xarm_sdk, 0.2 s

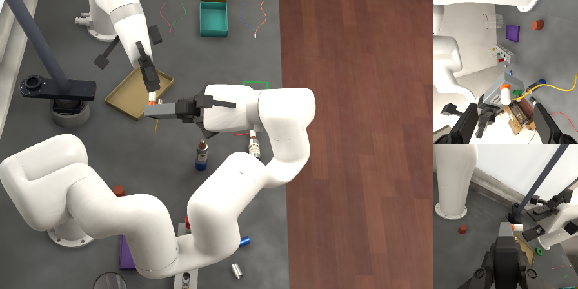R 318 -157 1040, -89 22 -40, -1 87 50, 27. L 227 -82 1040, 40 -76 -51, -4 53 -84, 82. Camera 339 -1096 2207, 3 59 -81, 100 3 6
right.set_servo_cartesian([317.7, -157.5, 1040.4, 128.7, -50.0, -135.6])
right.set_gripper_position(261)
left.set_servo_cartesian([226.6, -82.0, 1039.8, -120.9, 10.4, -158.5])
left.set_gripper_position(783)

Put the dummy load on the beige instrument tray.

right.set_servo_cartesian([313.7, -156.3, 1042.6, 124.2, -51.1, -129.8])
right.set_gripper_position(1)
left.set_servo_cartesian([230.5, -87.3, 1044.2, -121.7, 14.5, -163.6])
